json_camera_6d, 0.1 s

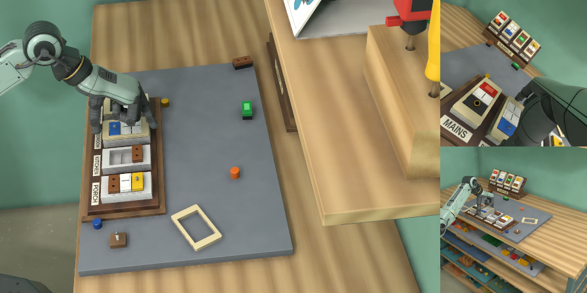R -205 -47 1540, 5 76 65, 99 -10 4, 70, tips 19 -3 149, 20 119 150, 8 54 76, -13 51 68. Camera 1071, -5 -73 -68
{"arm": {"position": [-0.205, -0.047, 1.540], "rotation": [-0.094, -0.643, 0.760, 0.995, -0.096, 0.042], "gripper": 0.070, "thumb": [0.019, -0.003, 0.149], "index": [0.020, 0.119, 0.150], "middle": [0.008, 0.054, 0.076], "ring": [-0.013, 0.051, 0.068]}}

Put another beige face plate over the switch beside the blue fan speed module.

{"arm": {"position": [-0.206, -0.051, 1.536], "rotation": [-0.094, -0.643, 0.760, 0.994, -0.096, 0.042], "gripper": 0.073, "thumb": [0.019, -0.006, 0.149], "index": [0.020, 0.119, 0.150], "middle": [0.008, 0.052, 0.085], "ring": [-0.013, 0.051, 0.073]}}
